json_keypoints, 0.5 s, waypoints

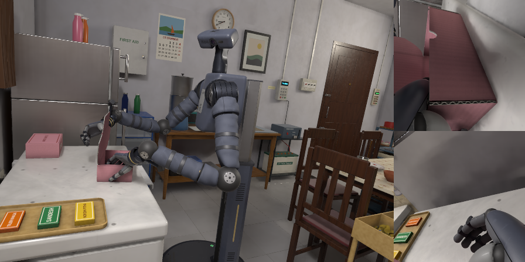R 591 75 987, -27 86 -43, 96 28 -6, 44, tips 15 16 125, 21 75 125, 4 75 125, -13 75 122, -27 78 109. L 484 220 867, 63 11 -77, -26 96 -8, 6, tips 11 -37 124, 20 -57 122, 4 -59 125, -12 -62 121, -28 -63 110. Base. Camera 313 1218 1281, -15 -97 -19, -99 13 10
{"right": {"points": [624.0, -28.2, 1039.3, 560.7, 66.0, 989.0, 621.7, 83.6, 985.4], "thumb": [15.0, 16.2, 124.5], "index": [21.1, 74.8, 125.5], "middle": [4.5, 74.7, 125.1], "ring": [-12.8, 75.0, 121.7], "little": [-27.3, 77.6, 109.3]}, "left": {"points": [408.9, 207.2, 959.1, 481.0, 232.3, 865.6, 487.7, 207.4, 867.7], "thumb": [11.1, -36.9, 123.9], "index": [20.4, -57.0, 122.0], "middle": [4.1, -58.5, 125.1], "ring": [-12.5, -61.7, 121.4], "little": [-27.6, -63.2, 109.7]}, "base": [0.0, 0.0, 0.000]}

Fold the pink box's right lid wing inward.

{"right": {"points": [643.9, -12.9, 1037.2, 582.2, 81.9, 986.9, 640.6, 98.6, 983.4], "thumb": [15.4, 18.4, 124.5], "index": [21.2, 75.0, 124.7], "middle": [4.4, 75.1, 125.0], "little": [-27.4, 77.8, 109.2]}, "left": {"points": [412.1, 209.4, 950.0, 482.9, 232.4, 855.3, 488.2, 213.2, 856.8], "thumb": [16.1, -51.2, 119.2], "index": [20.7, -57.8, 123.7], "middle": [4.5, -53.6, 123.2], "ring": [-12.3, -59.2, 120.5], "little": [-27.3, -59.9, 109.1]}, "base": [0.0, 0.0, 0.001]}
